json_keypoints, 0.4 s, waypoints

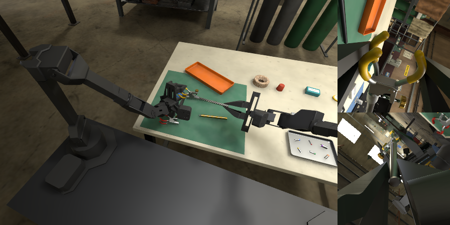R 358 -13 137, 9 99 -13, -58 -5 -81, 9. L 374 165 132, 92 -33 -20, 23 6 97, 46. Camera -137 29 639, 58 24 -78, 38 -93 0
{"right": {"points": [346.8, -132.0, 152.1, 366.2, -12.8, 148.9, 349.1, -14.2, 125.1]}, "left": {"points": [263.8, 204.5, 156.0, 382.1, 166.5, 164.7, 366.9, 162.5, 100.2]}}

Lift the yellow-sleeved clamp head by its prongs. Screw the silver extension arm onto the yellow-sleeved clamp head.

{"right": {"points": [346.8, -132.1, 152.2, 372.7, -12.8, 154.0, 342.6, -14.3, 120.2]}, "left": {"points": [263.9, 204.6, 156.2, 381.0, 166.2, 159.9, 368.1, 162.9, 105.1]}}
